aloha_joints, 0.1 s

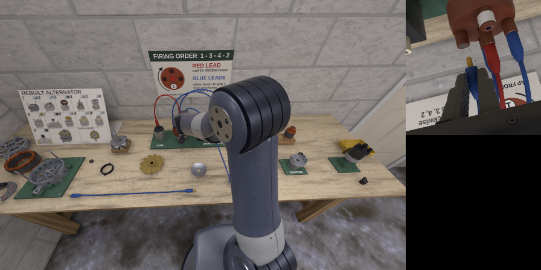R joints -28 31 94 -83 18 96, 613 217 171, 81 9 -58, -11 99 0, 13. Torso joints 436. Base. Head -2 46. Camera 21 151 663, 69 -3 -72, -4 -100 0
[-0.486, 0.544, 1.641, -1.451, 0.309, 1.672, 0.12, 0.436, 0.000, 0.000, 0.000, -0.039, 0.802]

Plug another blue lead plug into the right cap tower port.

[-0.487, 0.543, 1.641, -1.449, 0.310, 1.670, 0.00, 0.436, 0.000, 0.000, 0.000, -0.039, 0.802]
